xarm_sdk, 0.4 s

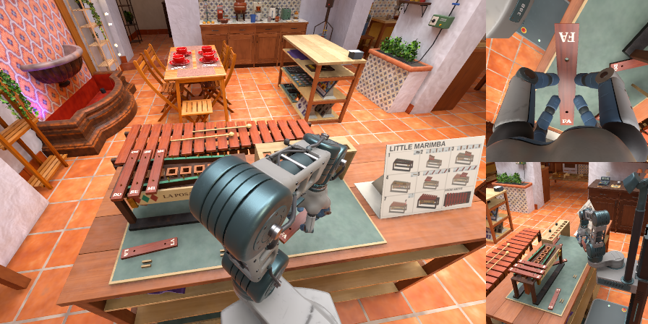R 339 -80 167, 0 0 -100, 98 -20 1, 44, tips 0 -32 156, 31 0 156, 0 31 157, -32 0 156. Base. Head -8 43. Camera 22 152 724, 73 -10 -68, -14 -99 0
arm.set_servo_cartesian([339.0, -80.2, 167.4, 179.7, 0.0, 78.4])
arm.set_gripper_position(234)
arm.move_thumb(0.0, -31.8, 156.3)
arm.move_index(31.3, 0.0, 156.4)
arm.move_middle(0.0, 31.3, 156.6)
arm.move_ring(-31.8, 0.0, 156.5)
base.move(0.0, 0.0, 0.0)
head.move(-7.9, 42.9)

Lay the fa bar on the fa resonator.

arm.set_servo_cartesian([351.6, -55.9, 217.8, 180.1, 0.2, 96.6])
arm.set_gripper_position(156)
arm.move_thumb(0.0, -14.2, 149.0)
arm.move_index(4.4, 0.0, 143.5)
arm.move_middle(0.0, 3.7, 143.3)
arm.move_ring(-3.6, 0.0, 143.4)
base.move(0.1, 0.0, 0.0)
